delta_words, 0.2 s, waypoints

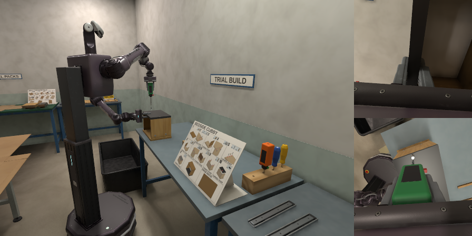R -250 152 1713, 0 100 0, 99 0 16, 42. L -246 365 1571, 91 0 41, 0 100 0, 16. Base. Camera 556, 0 24 97, 100 0 0

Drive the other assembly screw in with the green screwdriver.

R right 1 down 6 tipaway 1 close 10 L left 1 away 1 tipaway 0 close 16 B500500500
